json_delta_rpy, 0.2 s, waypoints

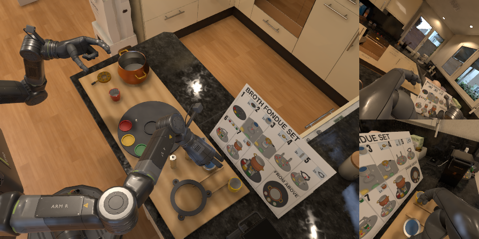R 656 -320 136, 41 8 -91, 18 -98 0, 84, tips 15 -4 124, 23 93 126, 6 97 125, -10 40 66, -21 39 60. L 454 81 381, 32 -94 -16, -95 -30 -10, 83, tips 15 3 124, 23 -93 126, 6 -97 125, -10 -40 67, -21 -39 60. Base. Camera 310 -640 1074, 30 45 -84, 84 -55 0

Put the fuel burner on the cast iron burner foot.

{"right": {"position": {"x": -0.3, "y": -0.2, "z": -20.8}, "rotation": {"roll": -0.1, "pitch": 0.0, "yaw": -0.1}, "grip": 0.81, "thumb": {"thumb_x": -0.1, "thumb_y": 4.6, "thumb_z": -0.1}, "index": {"index_x": 0.1, "index_y": -2.2, "index_z": -0.2}, "middle": {"middle_x": 0.0, "middle_y": -4.0, "middle_z": 0.0}, "ring": {"ring_x": 0.0, "ring_y": 0.3, "ring_z": -0.1}, "little": {"little_x": -0.4, "little_y": 0.2, "little_z": 0.2}}, "left": {"position": {"x": -2.4, "y": 19.1, "z": -27.1}, "rotation": {"roll": 9.5, "pitch": 3.0, "yaw": -2.8}, "grip": 0.72, "thumb": {"thumb_x": 0.0, "thumb_y": -8.1, "thumb_z": -0.1}, "index": {"index_x": 0.2, "index_y": 3.0, "index_z": -0.2}, "middle": {"middle_x": 0.0, "middle_y": 8.3, "middle_z": 0.0}, "ring": {"ring_x": -0.1, "ring_y": -0.1, "ring_z": -0.3}, "little": {"little_x": -0.4, "little_y": -0.1, "little_z": 0.3}}, "base": {"forward": 0.1, "left": 0.1, "turn_left": 0.0}}
